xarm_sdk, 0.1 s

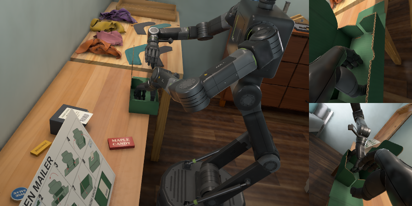R 411 -187 915, -5 57 -82, -8 82 57, 54, tips 15 12 124, 21 81 125, 4 81 125, -13 82 121, -27 84 109. L 412 31 818, -1 1 -100, -63 78 1, 54, tips 15 -12 124, 21 -81 126, 3 -81 125, -13 -82 121, -27 -84 109. Base. Camera 359 1249 1580, 1 -85 -53, -99 -9 13
right.set_servo_cartesian([411.3, -186.8, 914.7, 145.0, 0.0, -174.5])
right.set_gripper_position(480)
right.move_thumb(14.8, 12.1, 124.3)
right.move_index(21.2, 81.2, 125.2)
right.move_middle(4.0, 81.4, 125.5)
right.move_ring(-12.9, 81.9, 121.4)
right.move_little(-27.3, 84.1, 109.3)
left.set_servo_cartesian([412.4, 31.4, 817.8, 179.5, 0.0, -140.9])
left.set_gripper_position(480)
left.move_thumb(15.0, -12.1, 124.1)
left.move_index(21.2, -81.3, 125.5)
left.move_middle(3.4, -81.3, 125.3)
left.move_ring(-12.6, -82.1, 121.2)
left.move_little(-27.2, -83.9, 108.9)
base.move(0.0, 0.0, 0.0)

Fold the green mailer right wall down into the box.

right.set_servo_cartesian([415.3, -192.8, 908.8, 145.8, -0.1, -174.5])
right.set_gripper_position(483)
right.move_thumb(15.2, 12.4, 124.8)
right.move_index(21.2, 81.7, 125.2)
right.move_middle(3.8, 82.0, 125.5)
left.set_servo_cartesian([410.6, 33.8, 808.8, 177.8, -0.2, -140.9])
left.set_gripper_position(516)
left.move_thumb(15.1, -12.3, 124.1)
left.move_index(20.6, -84.3, 125.6)
left.move_middle(4.4, -87.3, 127.3)
left.move_little(-27.3, -84.0, 108.9)
base.move(0.0, 0.2, 0.0)
